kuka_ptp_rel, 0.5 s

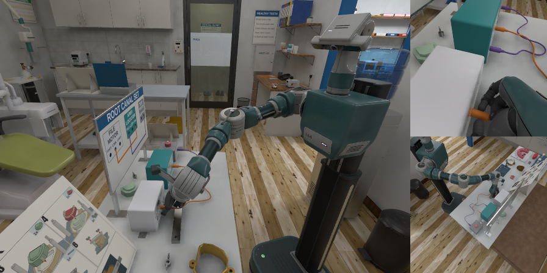R joints 82 -5 -100 44 -120 97 -5, 687 3 876, 50 -1 -87, -37 -91 -20, 5, tips 16 33 105, 18 62 108, 6 45 62, -11 43 56, -22 42 51. Torso joints 682. Base. Camera 716 559 1424, -27 -86 -43, -96 29 2

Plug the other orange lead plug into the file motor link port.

PTP_REL {A1 0.05, A2 0.19, A3 0.02, A4 0.39, A5 0.01, A6 0.10, A7 0.17}
GRIP(23.5)
SET_thumb({thumb_x 0.6, thumb_y -9.3, thumb_z 0.5})
SET_index({index_x -1.5, index_y 8.4, index_z -0.1})
SET_middle({middle_x 0.0, middle_y -1.1, middle_z 8.8})
SET_ring({ring_x 0.7, ring_y -1.3, ring_z 5.7})
SET_little({little_x 0.7, little_y -1.8, little_z 5.1})
